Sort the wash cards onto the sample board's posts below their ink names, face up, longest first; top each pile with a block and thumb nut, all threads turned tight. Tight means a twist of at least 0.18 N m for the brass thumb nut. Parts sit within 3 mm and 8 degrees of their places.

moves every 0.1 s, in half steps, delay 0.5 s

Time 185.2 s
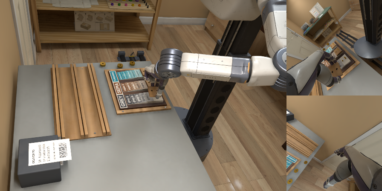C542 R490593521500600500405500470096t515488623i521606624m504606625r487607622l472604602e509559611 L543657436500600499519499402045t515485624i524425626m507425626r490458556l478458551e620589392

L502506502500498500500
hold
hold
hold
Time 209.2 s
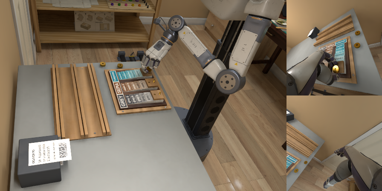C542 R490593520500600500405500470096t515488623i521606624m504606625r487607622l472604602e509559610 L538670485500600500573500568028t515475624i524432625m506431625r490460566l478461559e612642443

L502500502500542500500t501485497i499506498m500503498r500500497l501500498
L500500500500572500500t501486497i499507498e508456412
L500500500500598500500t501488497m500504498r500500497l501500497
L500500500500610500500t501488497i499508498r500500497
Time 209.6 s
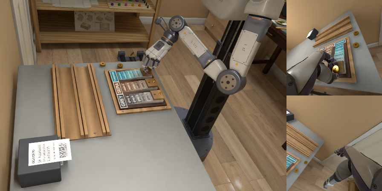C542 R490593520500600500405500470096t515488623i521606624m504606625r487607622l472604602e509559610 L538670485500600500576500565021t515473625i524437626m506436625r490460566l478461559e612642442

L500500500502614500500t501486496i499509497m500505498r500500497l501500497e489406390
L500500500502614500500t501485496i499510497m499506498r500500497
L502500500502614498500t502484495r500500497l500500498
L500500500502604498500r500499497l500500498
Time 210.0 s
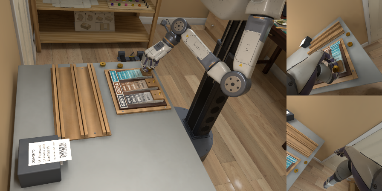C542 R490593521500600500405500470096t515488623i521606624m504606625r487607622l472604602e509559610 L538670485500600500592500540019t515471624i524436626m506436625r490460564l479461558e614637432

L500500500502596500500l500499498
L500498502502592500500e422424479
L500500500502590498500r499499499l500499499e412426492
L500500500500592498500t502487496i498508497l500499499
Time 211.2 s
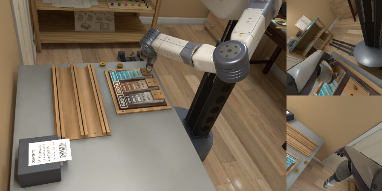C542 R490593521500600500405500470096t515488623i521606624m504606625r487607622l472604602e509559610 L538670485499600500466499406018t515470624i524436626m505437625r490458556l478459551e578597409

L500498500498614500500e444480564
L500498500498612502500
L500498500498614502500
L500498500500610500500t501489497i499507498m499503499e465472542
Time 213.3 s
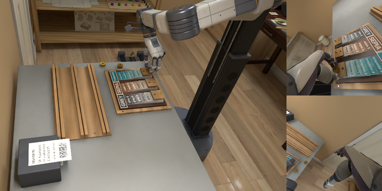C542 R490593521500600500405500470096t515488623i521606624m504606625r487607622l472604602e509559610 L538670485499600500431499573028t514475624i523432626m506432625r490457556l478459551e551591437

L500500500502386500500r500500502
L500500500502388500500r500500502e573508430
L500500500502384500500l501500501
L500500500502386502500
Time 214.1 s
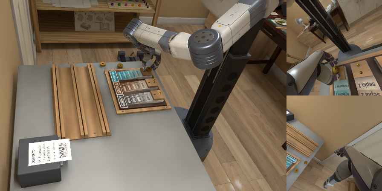C542 R490593520500600500405500470096t515488623i521606624m504606625r487607622l472604602e509559611 L538670485500600499431500428031t515476624i524430626m506430625r490459564l478460559e573598413

L503498506502410502500e593566501
L502500502500410502500e591576515
L500500500500406502500
L500500502498400502500
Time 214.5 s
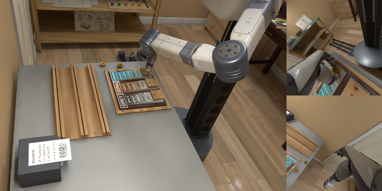C542 R490593520500600500405500470096t515488623i521606624m504606625r487607622l472604602e509559611 L538671484500600499505499400031t515476624i524430626m506430625r490460566l478461560e589597402

L500500502498392502500
L498498502498386504500
L498498502498384504500
L500498502498384502500
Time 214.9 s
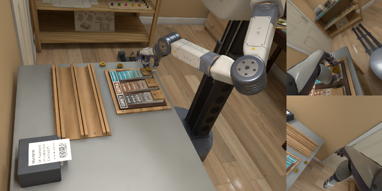C542 R490593520500600500405500470096t515488623i521606624m504606625r487607622l472604602e509559611 L538670485501600500559499419031t515476624i524430626m506430625r490460566l478461560e603607403

L500498502498388502500e492580624
L500498502498408502500
L500496502498430500500
L500498502498462500500
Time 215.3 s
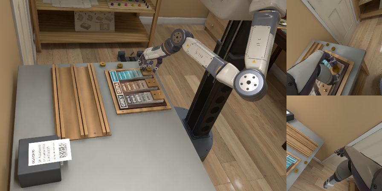C542 R490593520500600500405500470096t515488623i521606624m504606625r487607622l472604602e509559611 L538671485501600501600499492031t515476624i524430626m506430625r490460566l478461560e615629420

hold
L500500500498498500500
hold
Lt500495500i500506500m500505500
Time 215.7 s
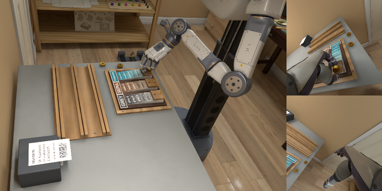C542 R490593521500600500405500470096t515488623i521606624m504606625r487607622l472604602e509559610 L538670485499600501583500555031t515476624i524430626m506430625r490460566l478461560e614640437

L500498502500504500500
Li500507500m500505500
L500500500500506500500t500496500i500507500m500505500
L500500500500506500500t500496500i500504500m500501500
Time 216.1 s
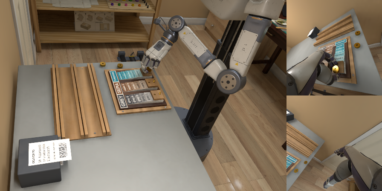C542 R490593520500600500405500470096t515488623i521606624m504606625r487607622l472604602e509559610 L538670485500600500572500569031t515476624i524430626m506430625r490460566l478461560e613642444

L500500500500506500500t500495499i499503499m500502499r500500499
L502502500500508500500t501488496i498506497m500505497r500500497l501499498
L502502500500522500500t501483494i498509496m500508496
L500500500500542500500t501484495m500507497r500500497l501499497e504478448
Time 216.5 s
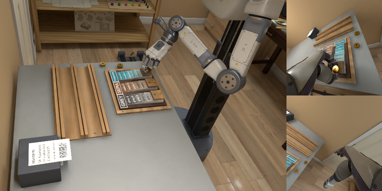C542 R490593521500600500405500470096t515488623i521606624m504606625r487607622l472604602e509559610 L538670485500600500574500568022t515472624i524436626m506435625r490460566l478461560e613642443

L500500500500572500500t500484495i499510497m500508497r500500497
L500500498500598500500r500500497l500500498
L500498498500610500500r500500497l500500498e500414381
L500500500500612500500
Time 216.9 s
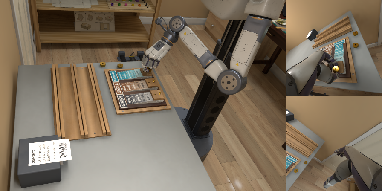C542 R490593521500600500405500470096t515488623i521606624m504606625r487607622l472604602e509559610 L538670485500600500578500563019t516471624i524437626m506436625r490460564l479461558e614641440

L500500500502614500500r500499497l500499498
L500500500502614500500
L500500500502606500500t502484495l500499498
L498498500502596498500r499499498l500499498
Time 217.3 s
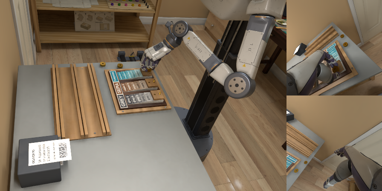C542 R490593520500600500405500470096t515488623i521606624m504606625r487607622l472604602e509559610 L538670485500600500599500511018t515470624i524438625m507436625r490460561l479460556e614629420

L498498500502592498500e418422476
L498500500502590500500e413428490
L498498500500592500500r500498499l500500499
L498498500500600498500
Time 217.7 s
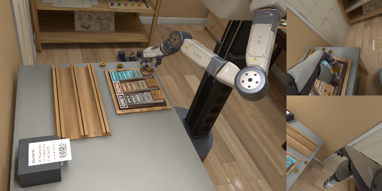C542 R490593520500600500405500470096t515488623i521606624m504606625r487607622l472604602e509559610 L538671485500600499582500443018t515470624i524439625m507436625r490459558l479459553e609615407

L498498502500608498500
L498498502500614498500e413498552
L498498502500616500500
L500498502500614500500
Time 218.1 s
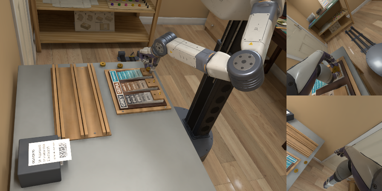C542 R490593520500600500405500470096t515488623i521606624m504606625r487607622l472604602e509559610 L538670485499600500521500402018t516471624i524439625m507437625r490458556l478458551e590598403

L500498502498614498500e419492571
L500498502498616498500
L500498504498616500500e431482573
L500498504498614500500
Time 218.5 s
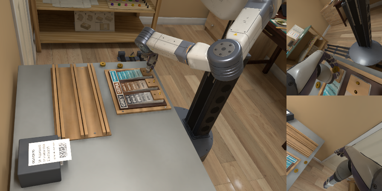C542 R490593520500600500405500470096t515488623i521606624m504606625r487607622l472604602e509559610 L538670485499600500456500410018t516471624i524439625m507437625r490457555l478458551e578598409

L500498502498616500500
L500498502498616500500e455476555
L500498502498610502500t499483495m499507498
L500498502498594502500
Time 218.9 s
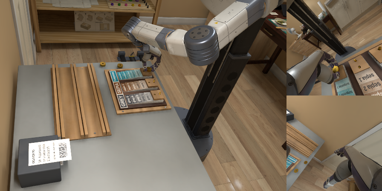C542 R490593520500600500405500470096t515488623i521606624m504606625r487607622l472604602e509559610 L538671485500600501402500480018t516471624i524439625m507437625r490457555l478458551e559595426

L502498502498570500500
L502498502498538500500
L502498502498514502500
hold
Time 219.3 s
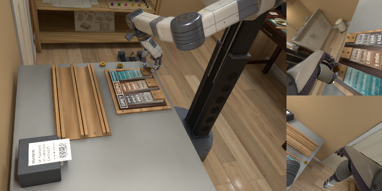C542 R490593520500600500405500470096t515488623i521606624m504606625r487607622l472604602e509559610 L538671485500600501419499558018t517471624i524439625m506437625r490457555l478458551e551590436

hold
L502498502500498500500t499487496i499506498m500505498
L502498502500494500500t500496499i499502499m500502499
L500500502498478500500t500501500i500499500m500499500
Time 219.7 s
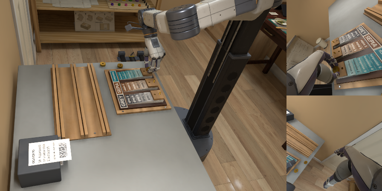C542 R490593520500600500405500470096t515488623i521606624m504606625r487607622l472604602e509559610 L538670485500600501449499586018t516471624i524439625m506437625r490457555l478458551e549588439

L500500502498458500500t500503500i500497500m500497500
L502498502500426500500t500505500i500495500m500495500e516518482
L500500500500402502500t500505500i500492500m500495500r500502504l501501504
L500500498500390500500t500502500i499494500r500501503l500501503
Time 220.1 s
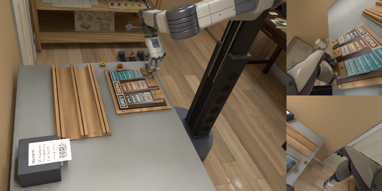C542 R490593520500600500405500470096t515488623i521606624m504606625r487607622l472604602e509559610 L538670485500600501449499586018t516471624i524439625m506437625r490457555l478458551e549588439

L500500500502388500500i499498500r500502506l501502506e540522448
L500500500502386500500l500500503
L500500500502386500500t499500500r500500502l500500503
L500500498502386500500r500500502l500500502e566512431
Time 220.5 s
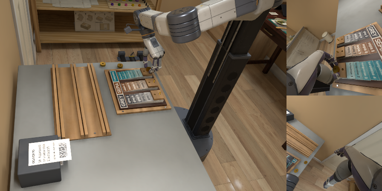C542 R490593521500600500405500470096t515488623i521606624m504606625r487607622l472604602e509559611 L538670485500600500419500559027t516475624i524434625m506432625r490457556l478458551e552592435

L500500498500386500500r500500502
L500500500500386500500r500500502
L500500500502386502500r500500502l501500501e586502434
L500500500502386502500
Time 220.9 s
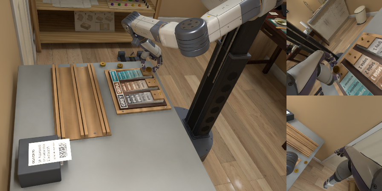C542 R490593520500600500405500470096t515488623i521606624m504606625r487607622l472604602e509559610 L538670485500600500402500481031t516476624i524430625m506430625r490459562l478460557e562597424

L502500500502388502500
L504500502502396502500r500501501l500501501e583512463
L502498502502402502500e591540482
L502498504502406502500e598572505
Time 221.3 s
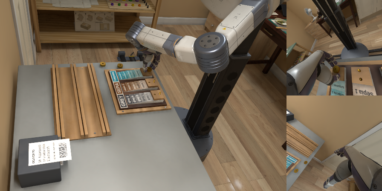C542 R490593520500600500405500470096t515488623i521606624m504606625r487607622l472604602e509559611 L538670485501600499447500415031t515477624i523430625m506430625r490459564l478460558e577598410

L502500502500404502500e596584523
L502502500498402502500
L498500500498396502500
L496498502498390504500
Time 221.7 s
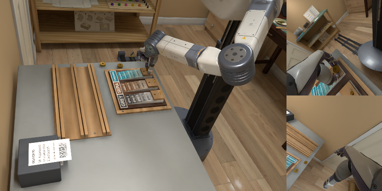C542 R490593520500600500405500470096t515488623i521606624m504606625r487607622l472604602e509559611 L538671485501600500522500403031t515477624i523430625m506430625r490460566l479461560e595601402

L498498502498386504500
L500496502498384502500
L498496502498384502500
L498498502498392502500
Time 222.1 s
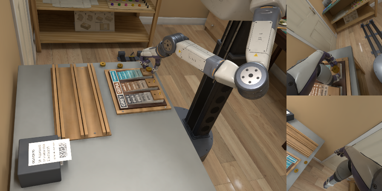C542 R490593520500600500405500470096t515488623i521606624m504606625r487607622l472604602e509559611 L538671485501600500580499440031t515477624i523430625m506430625r490460566l478461560e611617408

L500498502496410500500
L500498502496436500500
L500498502498466500500
hold
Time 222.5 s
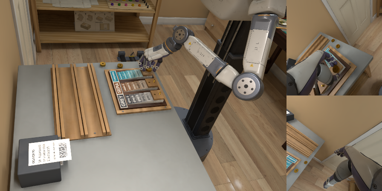C542 R490593520500600500405500470096t515488623i521606624m504606625r487607622l472604602e509559610 L538671485501600501599499516031t515477624i523430625m506430625r490460566l478461560e618636430

hold
hold
L500498500498502500500t500496500i500505500m500505500e495496491
L500498500498504500500
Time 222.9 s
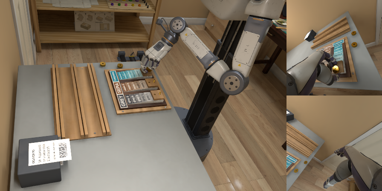C542 R490593521500600500405500470096t515488623i521606624m504606625r487607622l472604602e509559610 L538671485500600501574500567031t515477624i523430625m506430625r490460566l478461560e616644447

L500500500500506500500t500496500i500505500m500505500
L500500500500506500500t500496500i500505500m500505500
L500500500500506500500i500505500m501505500
L500500500500508500500t500499500i500501500m500501500
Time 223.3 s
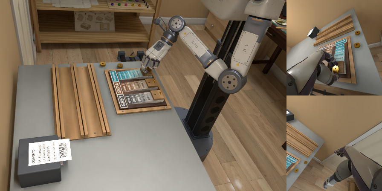C542 R490593520500600500405500470096t515488623i521606624m504606625r487607622l472604602e509559610 L538670485500600501573500569031t515477624i523430625m506430625r490460566l478461560e616644448

L500500500500522500500t501493498i499503499m500503498r500500499l500499499
L500500502500542500500t501486496i499506498m500506497r500500497l501500497
L500500500500572500500t501483495i499508497m500508496l501500497
L500500500502598500500r500500497l501499497e508438382
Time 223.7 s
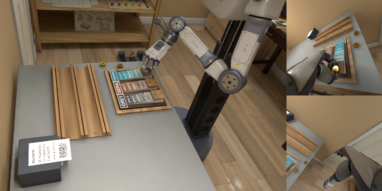C542 R490593520500600500405500470096t515488623i521606624m504606625r487607622l472604602e509559610 L538670485500600500575500566022t515472624i524436626m506436626r490460566l478461560e616643446

L500500500502612500500t500484495i499508497m499509496r500500497l501499497
L500500500502614500500i499508498m499509497r500500497
L500500500502612500500r500500497l500500498
L500500500502612500500
